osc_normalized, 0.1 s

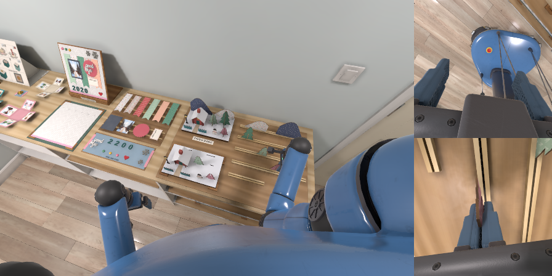R 351 -448 86, 1 0 -100, 91 -42 1, 7. L 299 231 156, 0 0 -100, 0 -100 0, 94. Base. Camera 98 -16 898, 53 -12 -84, -22 -98 0

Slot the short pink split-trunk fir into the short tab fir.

[0.014, 0.094, 0.050, 0.009, -0.005, 0.102, 1.00, 0.000, 0.000, 0.000, 0.000, 0.000, 0.000, -1.00, 0.000, 0.000, 0.000]
